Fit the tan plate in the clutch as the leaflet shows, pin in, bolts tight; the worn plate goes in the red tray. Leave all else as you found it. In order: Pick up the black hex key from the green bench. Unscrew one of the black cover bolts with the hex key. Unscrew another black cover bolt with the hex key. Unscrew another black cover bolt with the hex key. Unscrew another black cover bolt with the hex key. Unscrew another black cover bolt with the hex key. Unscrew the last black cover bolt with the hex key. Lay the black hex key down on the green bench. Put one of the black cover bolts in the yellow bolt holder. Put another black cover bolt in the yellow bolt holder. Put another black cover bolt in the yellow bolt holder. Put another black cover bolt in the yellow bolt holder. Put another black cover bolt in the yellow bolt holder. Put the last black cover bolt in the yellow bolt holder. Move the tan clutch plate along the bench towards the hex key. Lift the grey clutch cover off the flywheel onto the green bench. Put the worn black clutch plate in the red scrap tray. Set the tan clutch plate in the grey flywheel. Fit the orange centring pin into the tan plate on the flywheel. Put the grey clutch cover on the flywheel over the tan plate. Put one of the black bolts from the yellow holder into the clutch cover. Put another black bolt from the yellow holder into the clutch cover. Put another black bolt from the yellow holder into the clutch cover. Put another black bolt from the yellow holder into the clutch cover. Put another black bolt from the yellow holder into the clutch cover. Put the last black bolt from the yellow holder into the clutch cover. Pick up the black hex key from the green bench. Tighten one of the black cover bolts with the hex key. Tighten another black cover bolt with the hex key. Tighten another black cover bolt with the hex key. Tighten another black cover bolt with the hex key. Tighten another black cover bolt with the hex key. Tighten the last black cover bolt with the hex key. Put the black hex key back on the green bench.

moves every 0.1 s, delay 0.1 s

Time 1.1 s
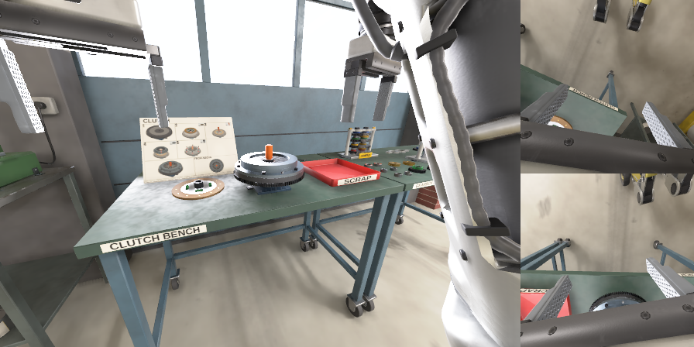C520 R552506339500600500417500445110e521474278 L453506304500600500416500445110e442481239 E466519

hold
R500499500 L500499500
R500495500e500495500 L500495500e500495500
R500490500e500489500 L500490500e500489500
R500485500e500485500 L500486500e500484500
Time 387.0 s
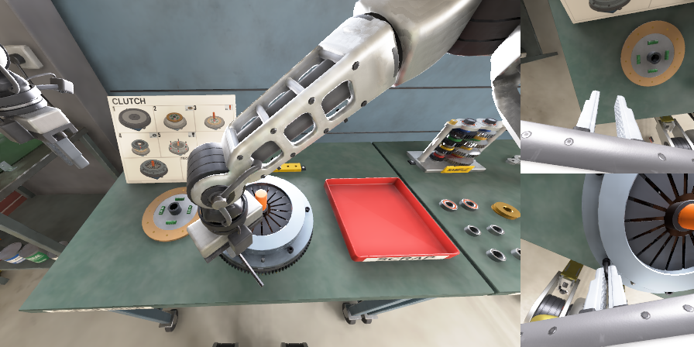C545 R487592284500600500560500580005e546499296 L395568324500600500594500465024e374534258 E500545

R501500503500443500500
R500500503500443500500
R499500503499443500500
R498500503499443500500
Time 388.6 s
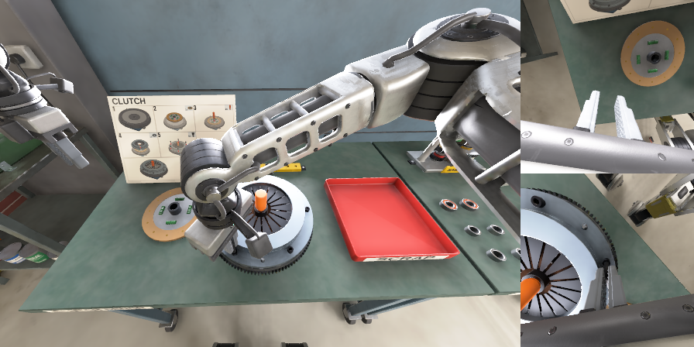C545 R484592286500600500467500405005e551515303 L395568324500600500594500465024e374534258 E500545

R499495499
R499494500500501500500
R500495500500512500500
R501498502500533500500
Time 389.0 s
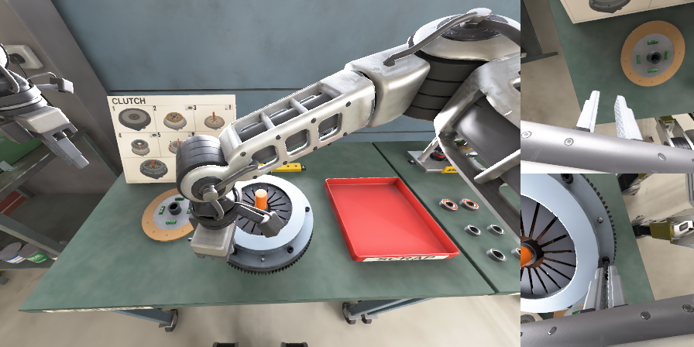C545 R484590285500600500482500402005e551514302 L395568324500600500594500465024e374534258 E500545

R502500503500551500500e500492498
R502500503500558500500
R502500502500558500500
R503501501500558500500
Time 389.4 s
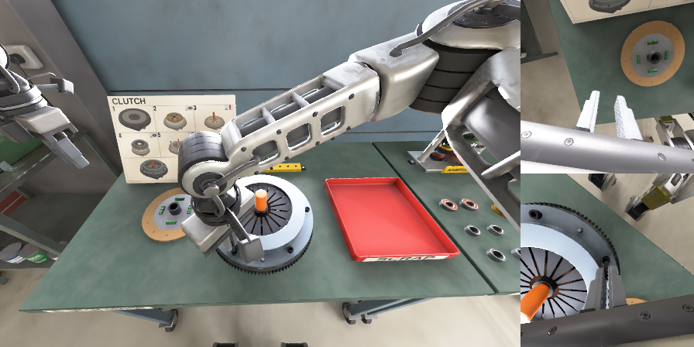C545 R484590287500600500420500440005e551511302 L395568324500600500594500465024e374534258 E500545

R503500501500559500500e500489497
R503500500500559500500
R503500499500558500500
R503500499500558500500e498488495
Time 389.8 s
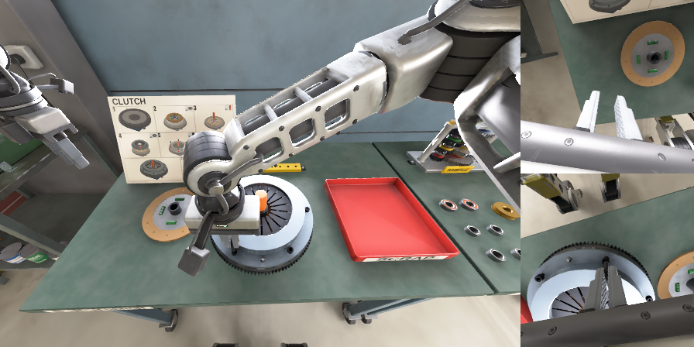C545 R486590287500600500403500524005e551507300 L395568324500600500594500465024e374535258 E500545

R503500499500559500500
R502500498501558500500
R502501497500558499500
R501501497500559500500
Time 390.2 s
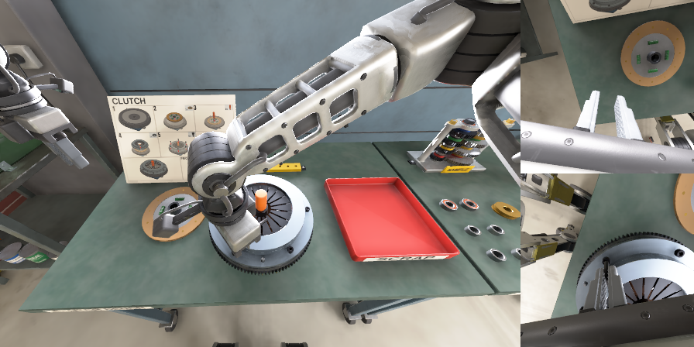C545 R487590286500600500456500590005e549502298 L395568324500600500594500465024e374534258 E500545

R500500497500559500500e492484492
R500500497500558500500
R499500497500558500500
R498500497500559499500
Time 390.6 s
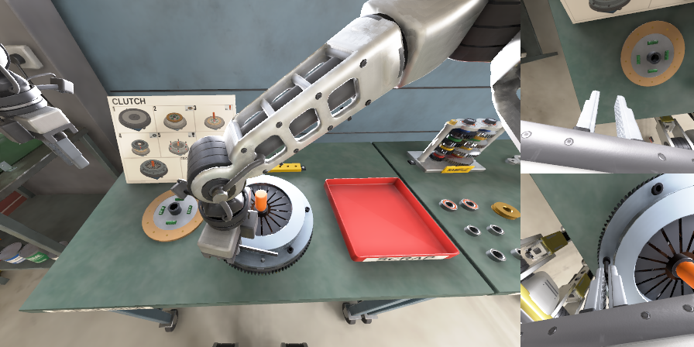C545 R487590285500600500542500591005e546496295 L395568324500600500594500465024e374535258 E500545

R498500498500559499500
R498500499501558500500
R497500499501558500500e485483485
R497501500500558500500
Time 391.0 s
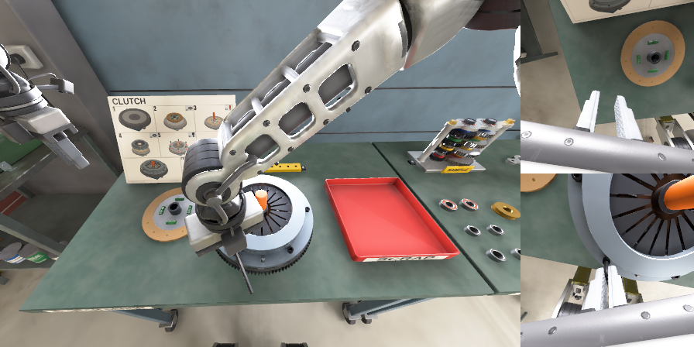C545 R486591284500600500597500525005e540489289 L395568324500600500594500465024e374534258 E500545

R497501501500559500500
R497500501500559500500
R498500501500549500500e492494492
R499500501500526500500
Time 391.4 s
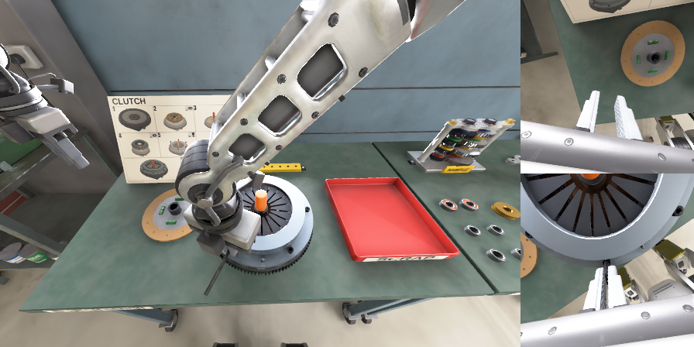C545 R485591284500600500581500442005e535484284 L395568324500600500594500465024e374534258 E500545

hold
hold
hold
hold
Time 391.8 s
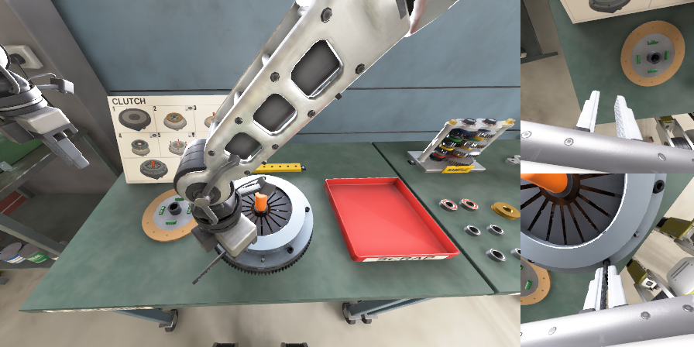C545 R484591284500600500573500431005e535484284 L395568324500600500594500465024e374534258 E500545

R500502499500498500500
R500503499500496500500
R500503499500494500500
R501502500500486500500
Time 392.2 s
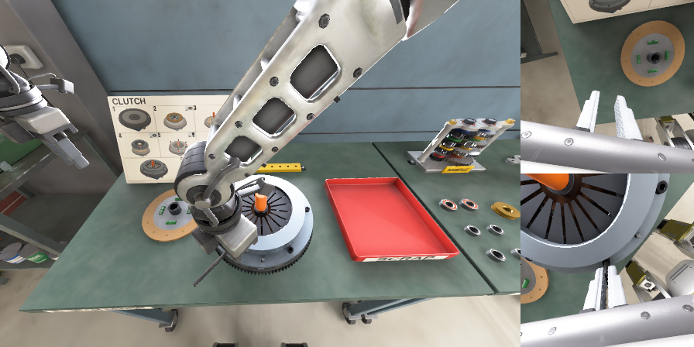C545 R484592284500600500576500435005e534485284 L395568324500600500594500465024e374534258 E500545

R502501499500466500500
R502501499499449500500
R503501499499443500500
R503500500499442500500
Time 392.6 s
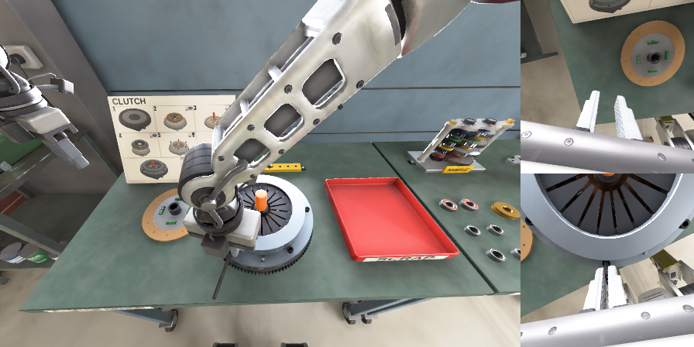C545 R485592284500600500600500496005e539490290 L395568324500600500594500465024e374534258 E500545

R503500500500441500500
R503500501500442500500
R502500502499442500500
R502500502499442500500
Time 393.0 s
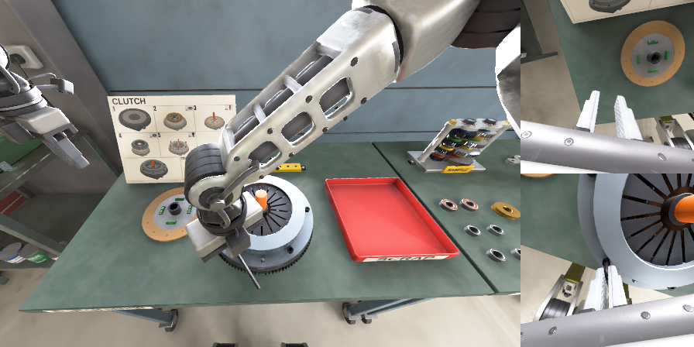C545 R487592284501600500566499575005e545497295 L395568324500600500594500465024e374534258 E500545

R501500502499442501500e509513507
R500500503500441501500
R500500503500441500500
R499500503500442500500
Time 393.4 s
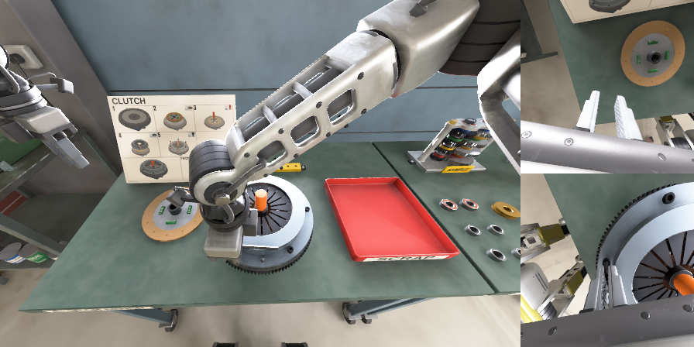C545 R487592285500600501484499599005e549503298 L395568324500600500594500465024e374534258 E500545

R498500503499442500500e504511505
R497500502499442500500
R497500502500442501500
R497500501500441501500
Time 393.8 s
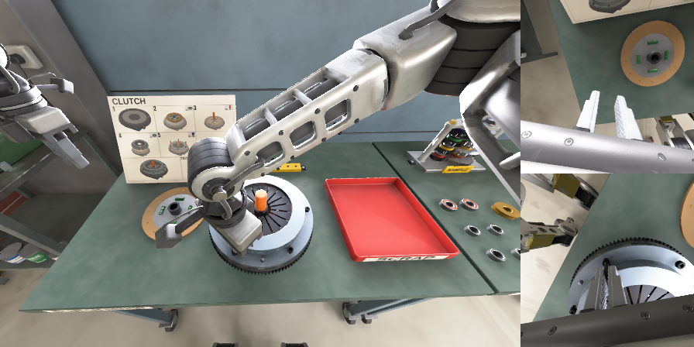C545 R486592287500600500414500551005e551508301 L395568324500600500594500465024e374534258 E500545

R496500500500441501500e502508503
R496500500500442500500e499507502
R496500499499442500500e499508502
R496500498499442500500e499507502
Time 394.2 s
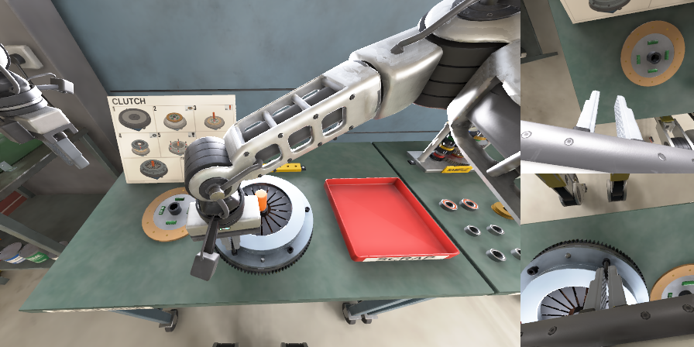C545 R485592287500600500403500476005e551511301 L395568324500600500594500465024e374534258 E500545

R497500498500441501500
R497500497500441501500
R498500497499442501500
R498499497499451500500
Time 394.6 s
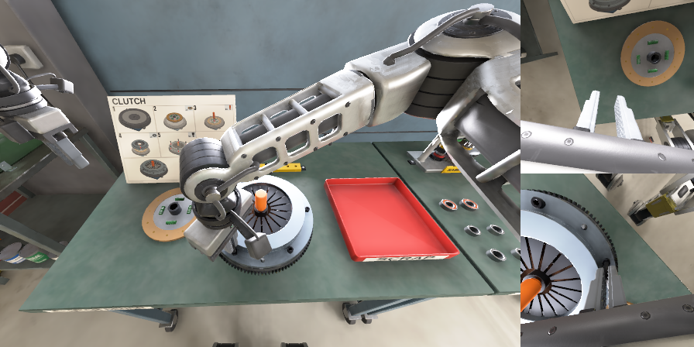C545 R484592286500600500467500406005e551515303 L395568324500600500594500465024e374534258 E500545

R499497498500475500500
R499494499
R499493500500502501500
R500496501500518500500
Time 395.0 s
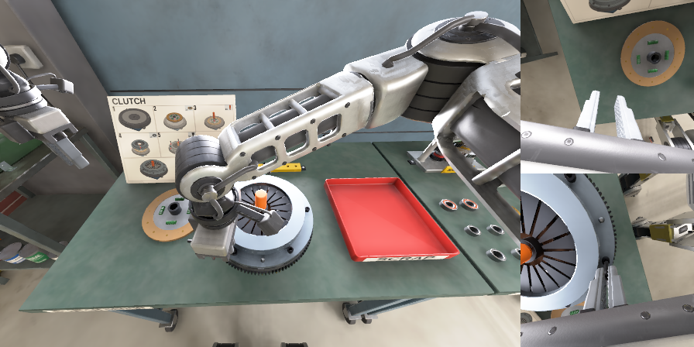C545 R484590285500600500488500401005e551516303 L395568324500600500594500465024e374534258 E500545

R501499502500540500500e500491498
R502500503500554500500
R502500502500558500500
R503500502500558500500
